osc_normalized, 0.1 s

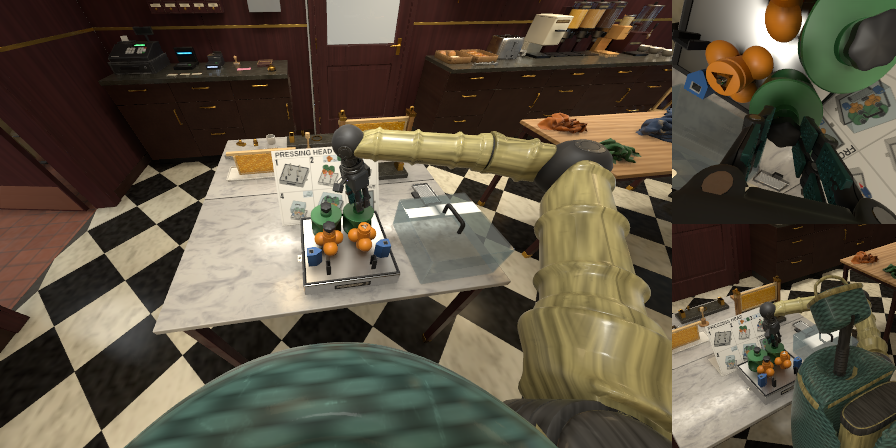R 702 -141 193, 10 -21 -97, 91 41 0, 35. Base. Camera 130 -7 698, 68 -7 -73, -10 -100 0

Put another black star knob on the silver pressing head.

[0.003, 0.002, 0.000, -0.001, -0.004, -0.330, 1.00, 0.000, 0.000, 0.000]
